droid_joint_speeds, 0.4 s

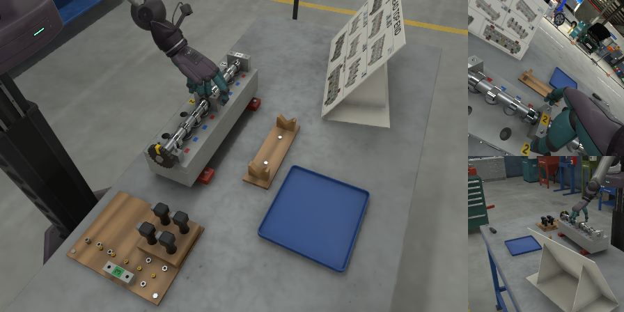R joints -60 58 -29 111 15 -12 35, 481 241 1004, 0 2 -100, 100 -1 0, 82, tips 15 -2 124, 24 95 125, 6 96 125, -10 41 64, -22 40 58. Torso joints 921. Base. Camera 878 -331 1568, -33 56 -76, 89 45 -5

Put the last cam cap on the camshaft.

[-0.04, -0.31, -0.12, 0.14, -0.04, 0.17, -0.07, 0.25, 0.001, 0.023, 0.001, 0.000, -0.013, 0.001, 0.000, -0.011, 0.000, 0.000, -0.002, 0.001, 0.002, -0.002, 0.004, 0.000, 0.000, 0.000, 0.000]
